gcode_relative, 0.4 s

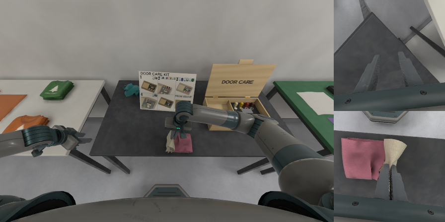R 442 -35 118, 1 14 -99, 7 99 14, 3. L 426 464 141, 42 0 -91, 53 82 24, 42. Base. Head 0 52. Camera 130 3 770, 61 0 -79, 0 -100 0

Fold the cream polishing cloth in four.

T1 G91 G1 X3.7 Y-27.6 Z-0.8 A8.7 B-0.6 C1.1 S3.6
